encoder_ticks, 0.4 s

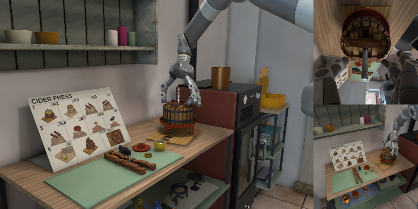R joints -13 55 -33 75 22 89 106, 693 17 168, -11 36 -93, -96 -28 1, 95, tips 0 -62 176, 30 95 176, 0 56 178, -30 95 176. Torso joints 704. Camera -27 891 381, 68 -70 -20, -72 -70 0
1906,2675,1670,2899,2297,3066,3249,95,0,-62,176,30,95,176,0,56,178,-30,95,176,704

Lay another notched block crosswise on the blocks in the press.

1792,2623,1635,3008,2357,2992,3325,109,0,-73,176,30,125,157,0,62,178,-30,125,156,704
